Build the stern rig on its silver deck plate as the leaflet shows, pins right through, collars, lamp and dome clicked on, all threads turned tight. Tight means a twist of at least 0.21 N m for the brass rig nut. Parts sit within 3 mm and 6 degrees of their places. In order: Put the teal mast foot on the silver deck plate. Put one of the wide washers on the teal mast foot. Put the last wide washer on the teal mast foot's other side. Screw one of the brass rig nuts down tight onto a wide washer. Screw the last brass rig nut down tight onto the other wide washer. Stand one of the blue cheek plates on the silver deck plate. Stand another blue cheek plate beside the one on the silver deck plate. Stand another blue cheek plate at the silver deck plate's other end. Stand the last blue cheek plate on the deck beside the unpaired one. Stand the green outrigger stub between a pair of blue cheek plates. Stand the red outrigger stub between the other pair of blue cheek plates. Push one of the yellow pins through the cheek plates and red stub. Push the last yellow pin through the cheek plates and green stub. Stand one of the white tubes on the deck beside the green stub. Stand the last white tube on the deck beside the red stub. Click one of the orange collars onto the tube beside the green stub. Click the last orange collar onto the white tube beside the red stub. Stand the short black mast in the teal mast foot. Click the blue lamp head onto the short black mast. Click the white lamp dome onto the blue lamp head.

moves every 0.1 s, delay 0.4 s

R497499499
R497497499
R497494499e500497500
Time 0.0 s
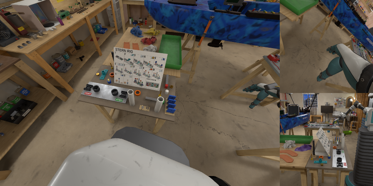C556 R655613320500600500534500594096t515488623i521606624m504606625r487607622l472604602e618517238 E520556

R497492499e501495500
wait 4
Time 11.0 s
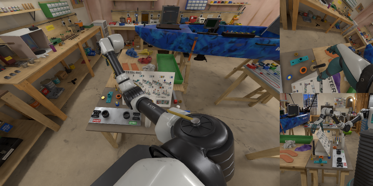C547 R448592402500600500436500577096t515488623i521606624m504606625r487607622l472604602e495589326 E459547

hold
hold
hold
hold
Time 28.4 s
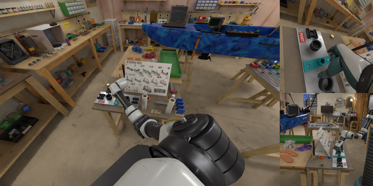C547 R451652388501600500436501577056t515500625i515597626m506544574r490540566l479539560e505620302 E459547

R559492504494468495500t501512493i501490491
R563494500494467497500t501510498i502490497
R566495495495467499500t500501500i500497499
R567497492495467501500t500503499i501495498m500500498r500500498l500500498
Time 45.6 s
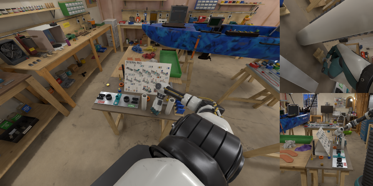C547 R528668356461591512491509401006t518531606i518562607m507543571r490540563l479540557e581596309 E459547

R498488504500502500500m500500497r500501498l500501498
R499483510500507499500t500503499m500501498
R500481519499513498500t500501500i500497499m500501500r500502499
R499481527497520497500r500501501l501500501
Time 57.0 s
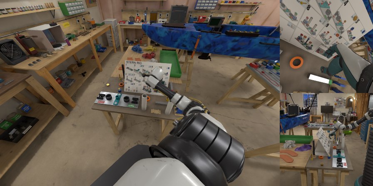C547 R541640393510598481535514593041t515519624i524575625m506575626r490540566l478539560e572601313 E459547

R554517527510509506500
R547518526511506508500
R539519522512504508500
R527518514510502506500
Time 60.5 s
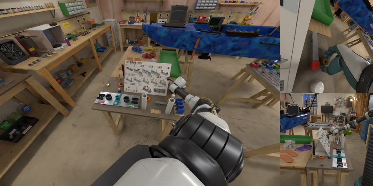C547 R590666411499600500563501578031t515524624i524569625m506570625r490540567l478539560e578597311 E459547

Rt500504499i499498499m500498499r500500499l500500499
Rt501513496i499495498m500496497r500500497l501500498
Rt502522494i499494497m500494496l501500497
Rt502522493i499491497m500492496r500500497
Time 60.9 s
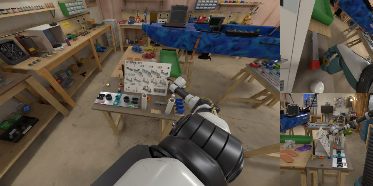C547 R590665411499600500563500578022t515526625i524564626m506564626r490540567l478539560e578597311 E459547

Ri498490497m500491497r500500497l501500497
Rt502519495i498489497r500500497
Rt502518495r500500497l500500498
Rr500500497l500500498
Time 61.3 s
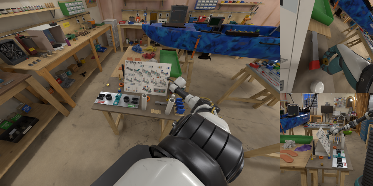C547 R590666411499600500563501578020t515529624i524563625m506563625r490540564l479539558e578597311 E459547

hold
R500493498500499499500t502519494r500501497l500501498
R500485496498498499500
R500479493495495497500
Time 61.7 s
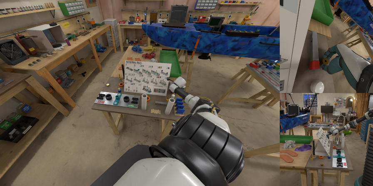C547 R590666411499600500563501578019t515529624i524563626m506563625r490540561l479539555e578597311 E459547

R499478488490491495500r500501498l500501498
R496478483485486493500
R491476480481481493500
R486476479479477494500r499502499
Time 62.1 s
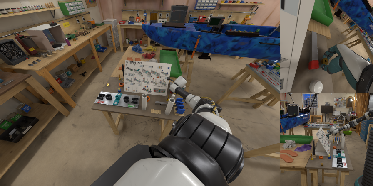C547 R590664410500600499562501579019t515529624i524563626m506563625r490541558l479540553e580595311 E459547

R482477479478475496500
R478478480479474498500
R475480482481473501500
R472483483483472504500
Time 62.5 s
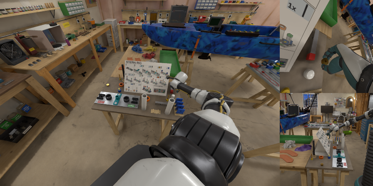C547 R589655404511598481547512588019t515529624i524563626m506563625r490542556l478541551e586584312 E459547

R470485485485471507500
R467487488487470509500
R465491490490470511500
R462494491492470513500
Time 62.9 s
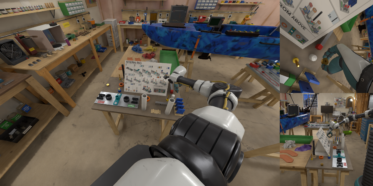C547 R581647396525589461515536592019t515529624i524563626m506563625r490543556l478541551e588573316 E459547

R461495492495470514500
R459496492497471514500
R457497492499470515500
R457498492500471515500
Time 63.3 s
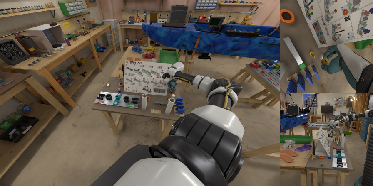C547 R569643391532584457473552581019t515529624i524563626m506563625r490543556l478541551e587571318 E459547

R456499492501471514500
R458499492502474513500
R464499492502478511500
R472498492502483508500
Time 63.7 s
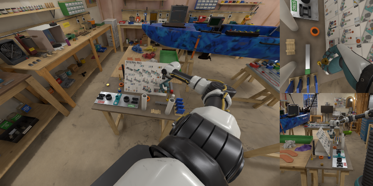C547 R553642389532589466433546559019t515529624i524563626m506563625r490543556l478541551e585577318 E459547

R479498493502488506500
R487498494501493504500
hold
hold
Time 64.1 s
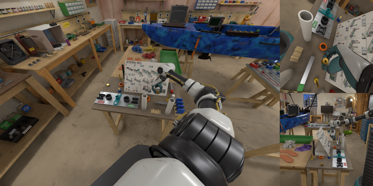C547 R536643386525594479410531530019t515529624i524563626m506563625r490543556l478541551e580585319 E459547

R500498499
hold
B501500500
B505502500
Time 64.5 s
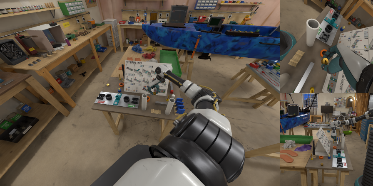C547 R530643385522596483405525519019t515529624i524563626m506563625r490543556l478541551e578587319 E459547

B512507500
B521512500
B529516501
B536520501
B542524501
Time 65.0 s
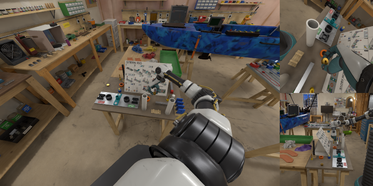C547 R530643385521596483405524519019t515529624i524563626m506563625r490543556l478541551e577587319 E459547

B545526501
B548528501
B548528501
B547527501
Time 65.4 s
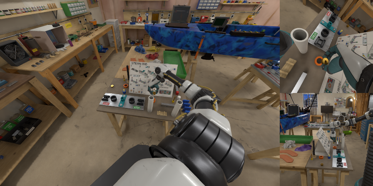C547 R529643385522596483405525519019t515529624i524563626m506563625r490543556l478541551e579587319 E459547

B544525501
B542524500
B535520500
B528516501
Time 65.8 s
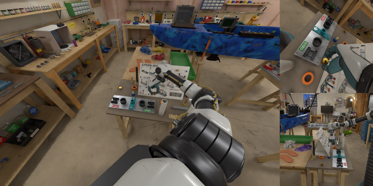C547 R530643385522596483405525519019t515529624i524563626m506563625r490543556l478541551e581587318 E459547

B521512501
B513507500
hold
hold
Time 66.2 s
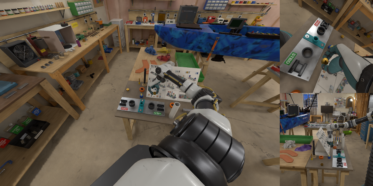C547 R531643385522596483405525519019t515529624i524563626m506563625r490543556l478541551e581587318 E459547

R501498498
hold
hold
Rt503519494i498489496
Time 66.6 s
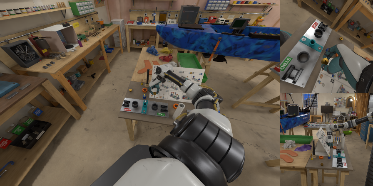C547 R531643385522596483405525519019t515529624i524563626m506563625r490543556l478541551e580586319 E459547

hold
hold
hold
R495500492500495501500
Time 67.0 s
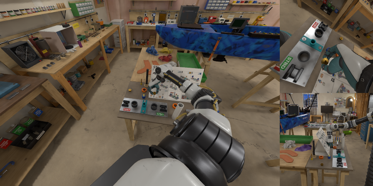C547 R530643385522596483405525519019t515529624i524563626m506563625r490543556l478541551e577587319 E459547

R488502485500490503500
R482504477501485504500
R478505471501481506500
R474506463501477508500
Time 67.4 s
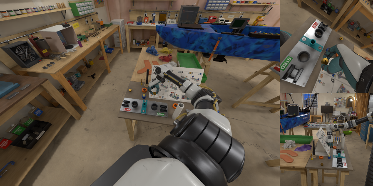C547 R530643385522596483405525519019t516528624i524563625m506562625r490543556l478541551e578587319 E459547

R472506458500474509500
R472507456501474510500
R473508458502476511500
R478510467503480510500
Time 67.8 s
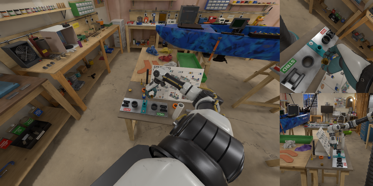C547 R522645375518598489402518497019t516528624i524563625m506562625r490543556l478541551e579588317 E459547

R483513476503483508500
R488513484502488505500
R492511490501492503500
R496506495
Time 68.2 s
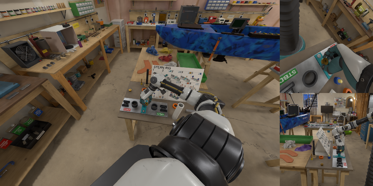C547 R511649359507600496407505463019t516528624i524563625m506562625r490543556l478541551e581591314 E459547

hold
hold
hold
hold
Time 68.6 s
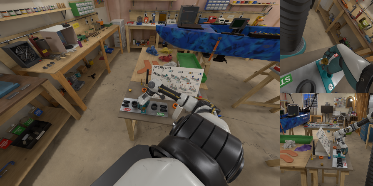C547 R507654353501600500414500449019t516528624i524563625m506562625r490543556l478541551e578598310 E459547

hold
hold
R500499500501500500500
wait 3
R498502500
R498505500
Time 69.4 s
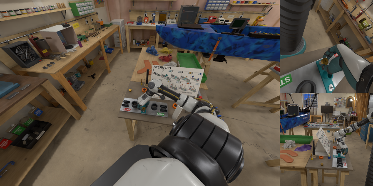C547 R507655353501600500414500449019t516528624i524563625m506562625r490543556l478541551e578599310 E459547

hold
R499500500501500500500t501519494
hold
hold
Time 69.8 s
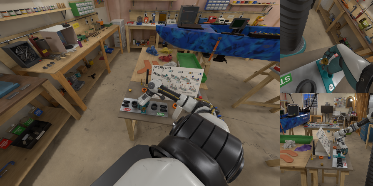C547 R507656354501600500414501449019t516528624i524563625m506562625r490543556l478541551e578599310 E459547

hold
R499501499500500501500
R499504499499500501500
R499506499
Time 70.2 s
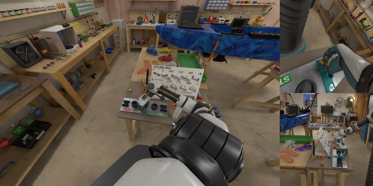C547 R507657354500600501414501449019t516528624i524563625m506562625r490543556l478541551e577600309 E459547

R499505499
R499502499
hold
hold
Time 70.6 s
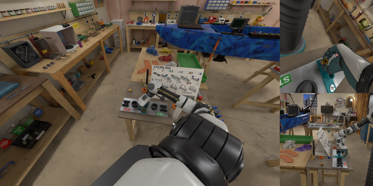C547 R507658354499600500414500449019t516528624i524563625m506562625r490543556l478541551e577601309 E459547

R499500500500513500500
R499500500500527500500
R500500499501536500500
R500500499501539500500
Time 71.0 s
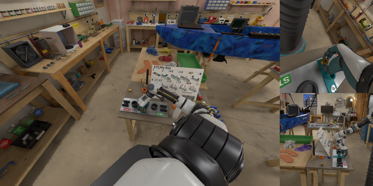C547 R507659354499600500414500449019t516528624i524563625m506562625r490543556l478541551e576602308 E459547

R500500499500539500500
R499500499500538500500
R499500499500532501500t502513497i498492498m500494498
R499499499500520501500t501504499i499498499m500498499
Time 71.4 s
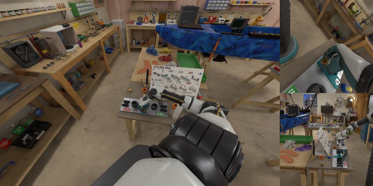C547 R507659354500600501402500483019t515529624i525563625m506562625r490543556l478541551e584595307 E459547

Rt500499500i500502500m500501500
Rt501497500i500503500m500503500
Rt501495500i500504500m500504500
hold
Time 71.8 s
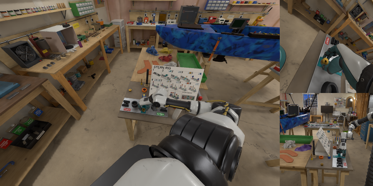C547 R507659354499600501405499530019t514529624i524563625m506563626r490543556l478541551e592589302 E459547

Rt500499500i500503500m500504500r500499502l500499501
Rr500498504l500499503
R497499499500499500500r501497505
R490498497500493499500r500499506l501499505
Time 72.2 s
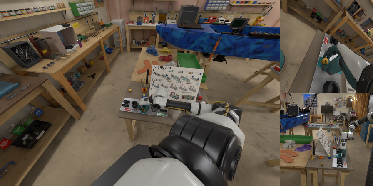C547 R507659354499600500405499533027t515525624i524567625m507567626r490543556l478541551e592590301 E459547

R483497494500486499500i499500500
R482497492500481500500r500500502
R485498493500480500500r500500502l500500502
R488498497500481500500t499507499r500500502
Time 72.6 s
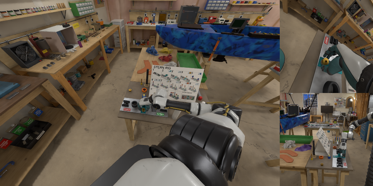C547 R506659354499600500405499531030t515524624i524569625m507570626r490540560l478540554e592590301 E459547

R489498501500481500500t499508499r500500502l500500502
R492498505500481500500t497510499
R493498507500480500500t494509499
R496499509500480500500t491507499
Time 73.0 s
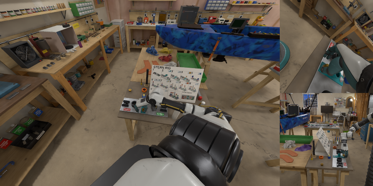C547 R501659351500600500400500507036t517518625i524569625m507570626r490540564l478539557e586599300 E459547

R500500510500480500500t488501499
R505500508500480500500t490495500
R508500505500480500500t492491501
R510500501500481500500t496489502
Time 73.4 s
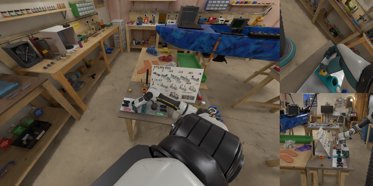C547 R498659352500600500402500481024t522531624i523569625m507570626r490540565l478539559e579605303 E459547

R511499498500481500500t499488502
R511499494500481500500t503490502
R510498491500481499500t505494501
R509499488500481499500t507497501
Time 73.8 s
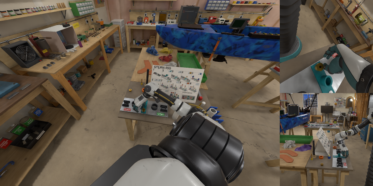C547 R500659354499600500411499455022t509533622i523569625m507570626r490540565l478539559e572607306 E459547

R508499487500482500500t509500501
R505499486500483500500t510504501
R501498486500485500500t510508500
R495498489500491500500t507512499
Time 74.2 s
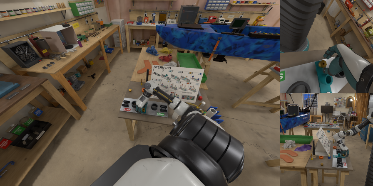C547 R504659352500600500426500433036t507519624i523569625m507570626r490540565l478539559e569608308 E459547

R491498492t503514499
R487499496t499514498
R486499501500500500500t495512498
R487499507t492508498
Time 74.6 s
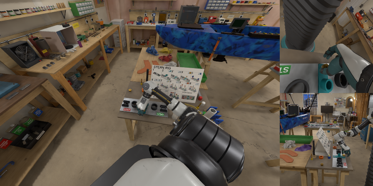C547 R506659347499600500443500418040t518514625i523569625m507570626r490540565l478539559e566610307 E459547

R490499511t490502500
R494499512t490496501
R500500512t492491502
R505500510t494488502
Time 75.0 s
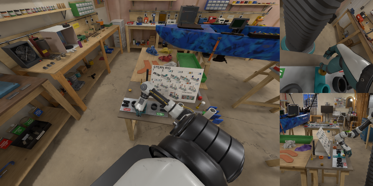C547 R502659347500600500444500417023t524531623i523569625m507570626r490540565l478539559e562613307 E459547

R509500507t497486503
R512500503t500485503
R512500499t503487502
R508499497t507491501
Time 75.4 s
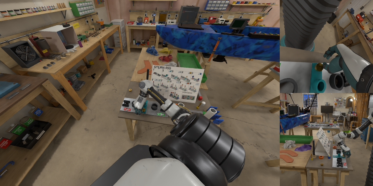C547 R501659350499600500444499417019t513536622i523569625m507570626r490540565l478539559e558614309 E459547

Rt509497501
R501498498t510502501
Rt507505500
Rt505507500
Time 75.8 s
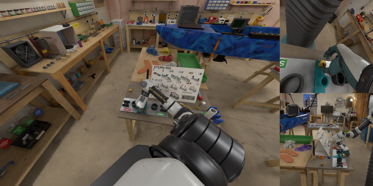C547 R504659351499600500444500417036t507519624i523569625m507570626r490540565l478539559e560612309 E459547

Rt503509499
Rt502510499
R501499496t501512499
R504499492t501513498
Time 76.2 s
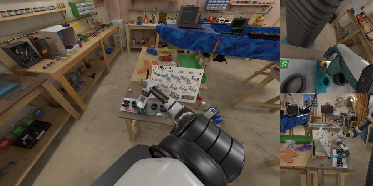C547 R505659351500600500444500417039t516516625i523569625m507570626r490540565l478539559e561612309 E459547

R504499488t501514498
R500499487t501515498
R495498488t500515497
R490498490500500500500t498514497
R487498495t496510498
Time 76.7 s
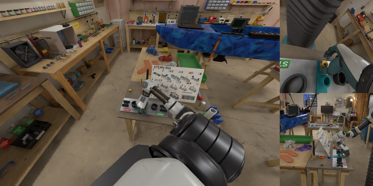C547 R506659350500600500444500417037t516517625i523569625m507570626r490540565l478539559e563611308 E459547

R486499500t494505499
R488499505t495499500
R491500508t495495501
R494499510t496493502
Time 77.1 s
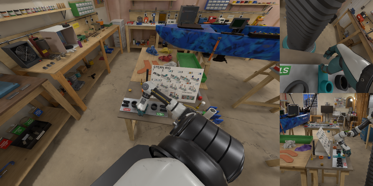C547 R505659346500600500444500417025t520529623i523569625m507570626r490540565l478539559e564611307 E459547

R498500510t498491502
R503499509t499488502
R508500507t500487502
R511500505t502486502
